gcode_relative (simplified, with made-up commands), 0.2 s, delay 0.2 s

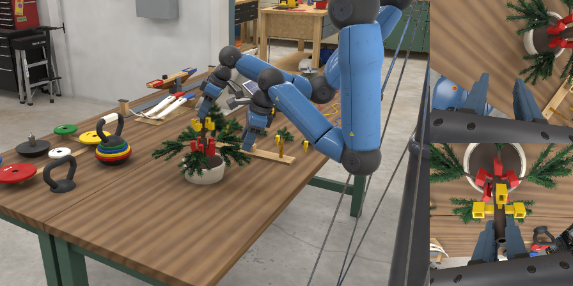R 612 61 245, 42 14 -90, -30 95 0, 18. L 381 162 223, 37 -7 -93, 49 -84 25, 40. Base. Camera -234 1297 763, 50 -77 -39, -84 -54 -1

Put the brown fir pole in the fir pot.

T1 G91 G1 X0.0 Y0.1 Z-5.0 A0.0 B0.0 C0.0 S0.0
